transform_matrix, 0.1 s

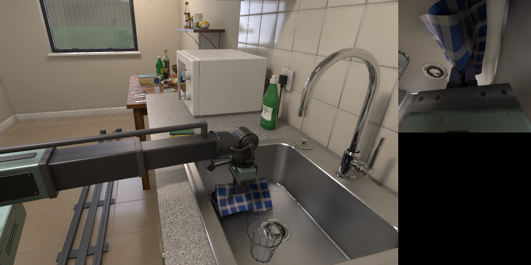R -43 -758 817, 0 0 -100, 98 -21 0, 7. Base. Camera -546 -363 1314, 82 -39 -42, -43 -90 0
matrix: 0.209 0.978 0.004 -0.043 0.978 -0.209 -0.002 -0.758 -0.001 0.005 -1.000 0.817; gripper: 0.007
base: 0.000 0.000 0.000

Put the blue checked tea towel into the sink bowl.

matrix: 0.210 0.978 0.004 -0.043 0.978 -0.210 -0.002 -0.758 -0.001 0.004 -1.000 0.809; gripper: 0.005
